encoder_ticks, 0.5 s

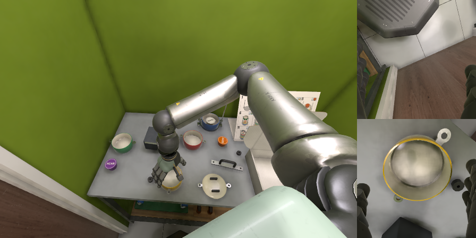R joints 90 30 -111 119 -71 -11 78, 399 -117 911, 1 0 -100, -17 99 0, 126, tips 0 -73 145, 23 71 149, 0 71 147, -23 72 147. L joints -42 5 -9 126 0 -97 -46, 162 197 755, -22 0 -98, -56 82 12, 126, tips 0 76 145, 23 -74 147, 0 -74 147, -23 -74 147. Torso joints 813. Base. Head -24 46. Camera 126 -33 1541, 63 -29 -72, -41 -91 0
3069,2385,783,3405,1237,1925,2940,126,0,-73,145,23,71,149,0,71,147,-23,72,147,1574,2100,1950,3484,2051,948,1530,126,0,76,145,23,-74,147,0,-74,147,-23,-74,147,813,0,0,2048,1773,2569

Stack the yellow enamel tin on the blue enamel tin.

3006,2371,755,3346,1280,1870,2892,120,0,-72,145,23,70,146,0,68,147,-23,70,146,1574,2100,1950,3484,2051,948,1530,126,0,76,145,23,-74,147,0,-74,147,-23,-74,147,813,0,0,2048,1774,2569
